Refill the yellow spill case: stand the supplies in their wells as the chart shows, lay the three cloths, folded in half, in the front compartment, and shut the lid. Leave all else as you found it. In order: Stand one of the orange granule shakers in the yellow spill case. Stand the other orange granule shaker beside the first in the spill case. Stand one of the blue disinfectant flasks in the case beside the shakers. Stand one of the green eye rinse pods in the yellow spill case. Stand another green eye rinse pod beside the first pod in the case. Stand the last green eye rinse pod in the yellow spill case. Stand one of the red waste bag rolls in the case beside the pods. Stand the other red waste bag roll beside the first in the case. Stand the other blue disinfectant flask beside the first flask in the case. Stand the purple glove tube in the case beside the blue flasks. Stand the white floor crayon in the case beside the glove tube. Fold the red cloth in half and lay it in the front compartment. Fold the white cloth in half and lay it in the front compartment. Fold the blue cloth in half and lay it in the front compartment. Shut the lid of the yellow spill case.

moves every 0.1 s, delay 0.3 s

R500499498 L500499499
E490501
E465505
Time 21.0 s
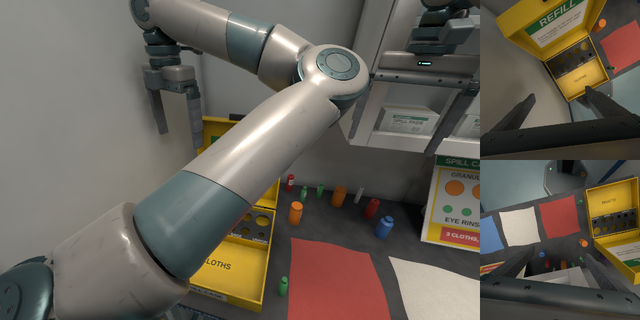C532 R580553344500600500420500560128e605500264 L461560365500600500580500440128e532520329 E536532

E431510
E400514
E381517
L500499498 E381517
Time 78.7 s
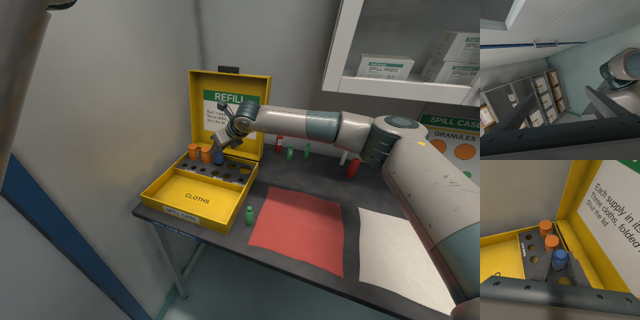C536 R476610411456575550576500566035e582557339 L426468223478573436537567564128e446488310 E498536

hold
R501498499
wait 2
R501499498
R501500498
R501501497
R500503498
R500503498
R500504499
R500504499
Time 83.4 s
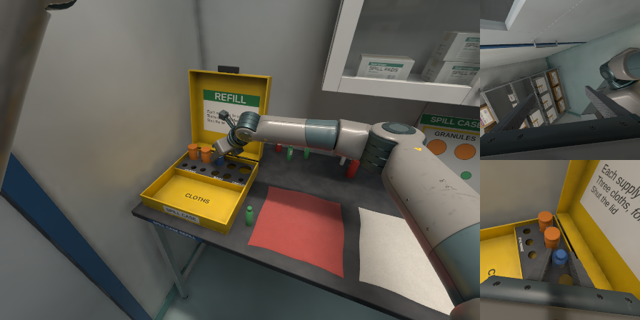C536 R477616410456575550576500566043e583561339 L426468223478573436537567564128e446488310 E498536

R531475477501503501500
R540481472501503501500
R545484470502504501500e547491482
R549488469502505501500
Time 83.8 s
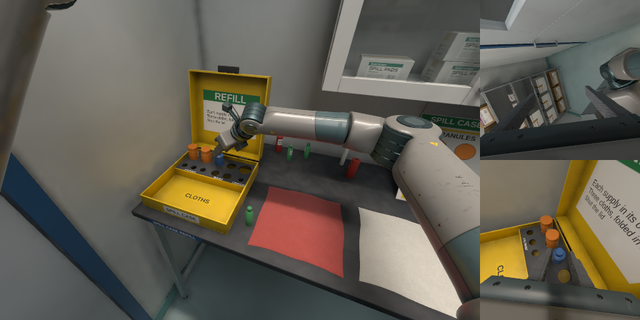C536 R481608407457574551576500565043e588556338 L426468223478573436537567564128e446488310 E498536

R551490470502506501500
R553495475501507501500
R556498481501508501500
R558503486500508501500e543503473
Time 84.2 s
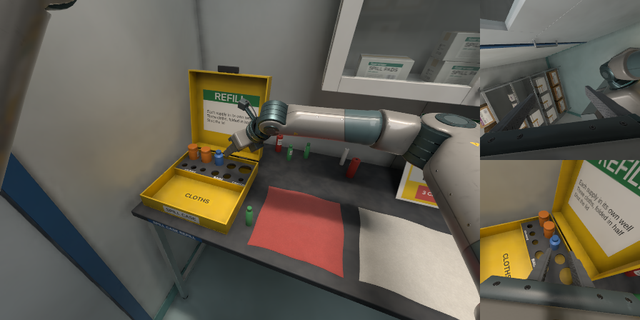C536 R496602397458572555579500561043e606553331 L426468223478573436537567564128e446488311 E498536

R560505490500509500500
R560506492500510500500
R560507493500510500500
R560508494500510500500e538506468
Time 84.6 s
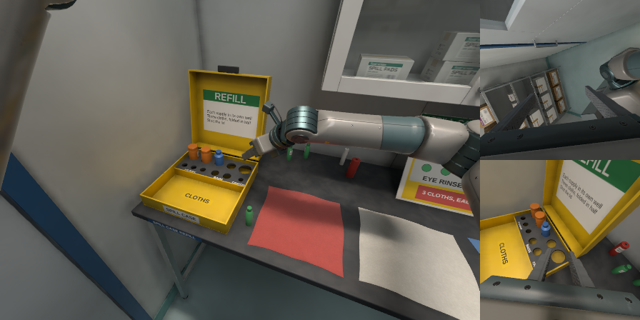C536 R514602391462571559584500554043e621554322 L426467223478573436537567564128e446488311 E498536

R559508498500510500500e534505469
R555510506501511500500e526506475
R551513516501512500500
R546518527500512500500
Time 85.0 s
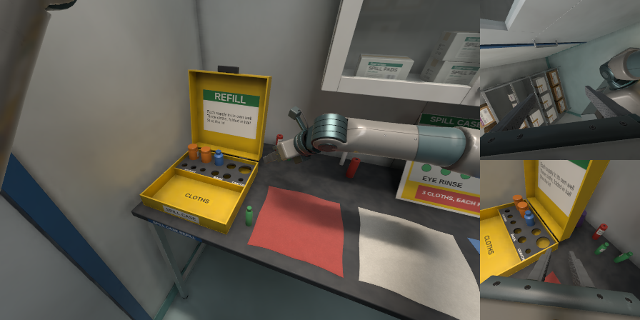C536 R533604389468571563589500545043e633556312 L426467223478573436537567564128e446489311 E498536

R541521535500513500500
R534520541500511500500
R526519544500510499500e490509511
R515516548e481507519
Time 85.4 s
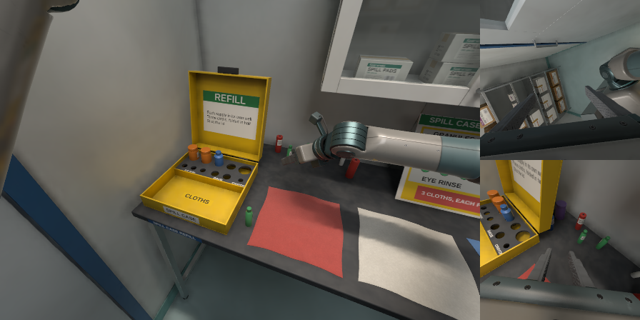C536 R549610395476571567594501533043e638560307 L426468223478573436537567564128e446489311 E498536

R505515550e475506524
R497512548501502500500e472506526
R493511544
R492509538501501500500
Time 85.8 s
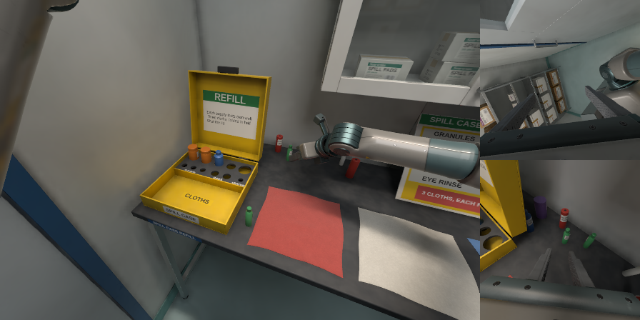C536 R557615407482571568597501525043e636562309 L426468223478573436537567564128e446489311 E498536

R493506532
R493504524
R495502518
R496501511
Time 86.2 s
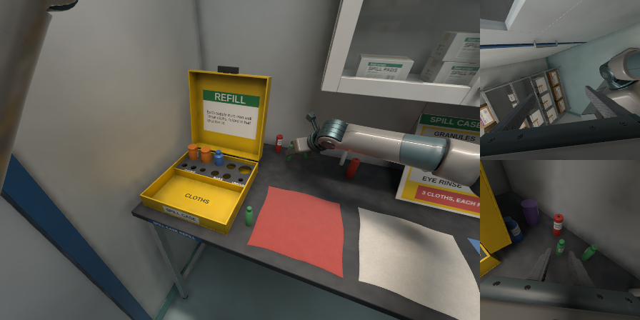C536 R556620423484571569597501523043e626564318 L426468223478573436537567564128e446489311 E498536

hold
hold
hold
hold
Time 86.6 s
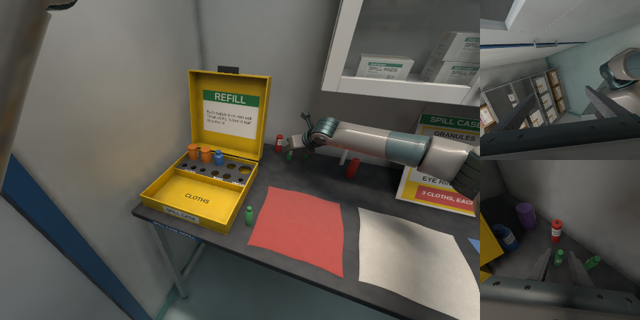C536 R554621429484571569597500523043e623564320 L426468223478573436537567564128e446489311 E498536

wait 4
R499498499500500500496
hold
R499498499500500500496
hold
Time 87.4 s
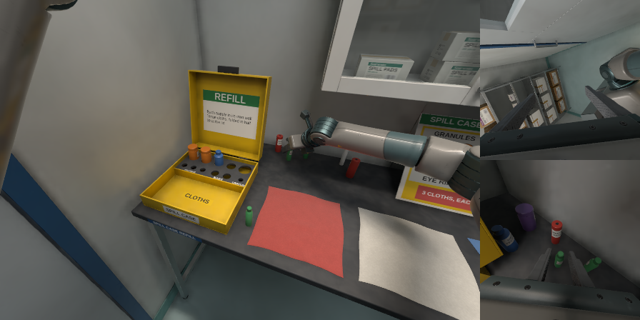C536 R554621429484571569597500523039e623565321 L426468223478573436537567564128e446489311 E498536

R499499499500500500496
hold
R499499499500500500496
hold
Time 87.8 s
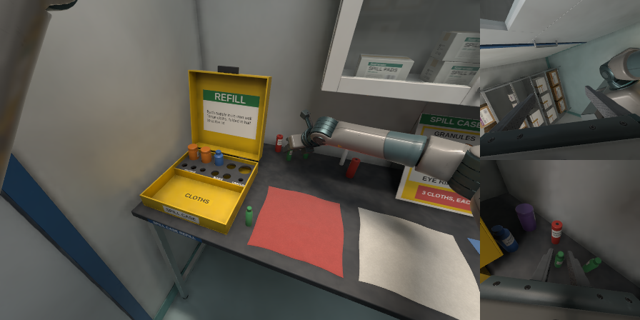C536 R554621429484571569597500523031e623565321 L426468223478573436537567564128e446489311 E498536

R499499499500500500496
hold
R499499499500500500496
hold
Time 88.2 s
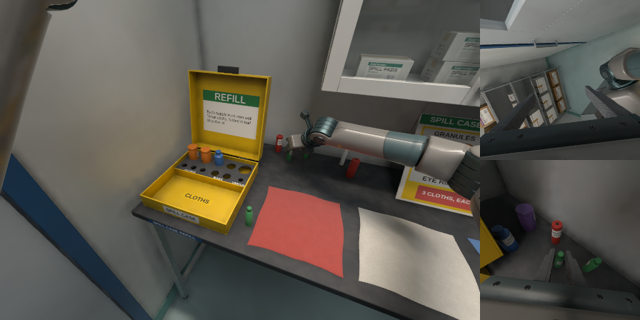C536 R554621429484571569597501523023e623565321 L426468223478573436537567564128e446489311 E498536

R499498499500500499496
hold
hold
hold
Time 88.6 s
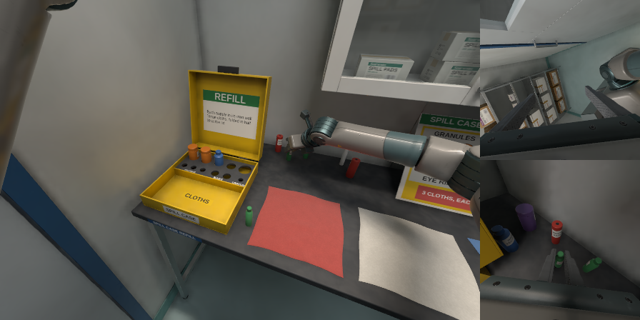C536 R554621429484571569597501523020e623565321 L426468223478573436537567564128e446489311 E498536

R500495496
R500492493
R500487488501499500500
R499484484
R497483477501497500500
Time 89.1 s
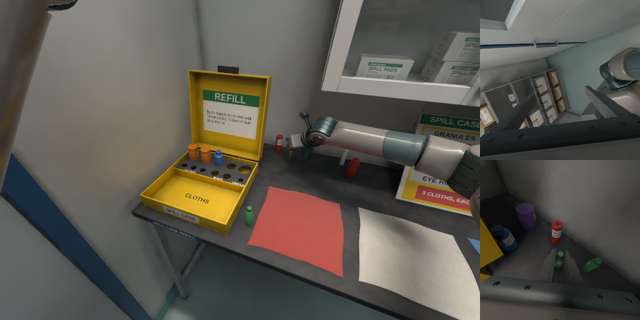C536 R554620429484571569597500523020e623564320 L426468223478573436537567564128e446489311 E498536

R494484469500496500500e514492489
R491487460500494500500e519492485
R487489452500492500500e520492483
R485490447500491500500
